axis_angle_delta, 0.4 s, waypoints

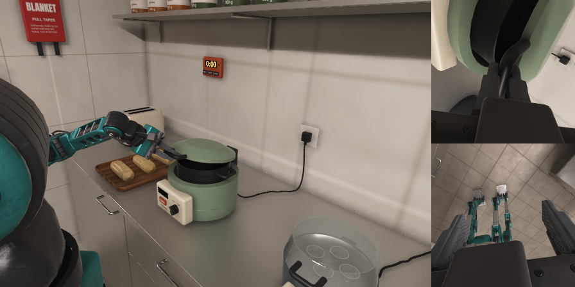R 483 -226 374, 0 0 -100, 0 -100 0, 94. L 414 514 252, 65 43 -62, 44 45 77, 14. Camera 584 -316 628, -2 93 -37, 100 4 2

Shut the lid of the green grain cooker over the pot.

right position: 0.0 0.0 0.0
left position: -0.3 -0.4 -4.9; rotation: -0.68 0.73 -0.07 5.9; gripper: 3.0
